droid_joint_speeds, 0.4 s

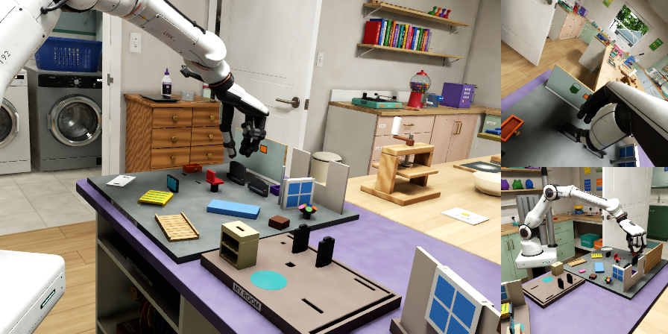R joints -62 35 74 -37 42 29, 456 672 109, 4 3 -100, 78 62 5, 22, tips 21 45 177, 34 88 178, 9 88 178, -14 57 94, -30 56 85. Torso joints 403. Base. Camera 473 -488 378, 2 97 -26, 100 1 10

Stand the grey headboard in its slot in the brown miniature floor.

[0.00, 0.07, 0.11, -0.09, -0.17, 0.23, 0.84, 0.000, 0.000, 0.000, 0.000, 0.000, 0.000, 0.000, 0.000, 0.000, 0.000, 0.000, 0.000, 0.000, 0.000, 0.000, 0.000, 0.000, 0.000, 0.000]
